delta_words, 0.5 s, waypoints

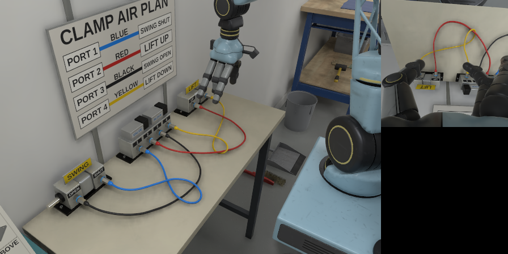R 123 532 991, -1 100 1, -54 1 -84, 93, tips 0 -60 177, 30 124 157, 0 56 178, -30 122 159. Camera 726, 0 58 81, 100 0 0

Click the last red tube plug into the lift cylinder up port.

R right 1 up 1 near 1 tipright 1 open 38t500483499i500500500m500522500r500503498
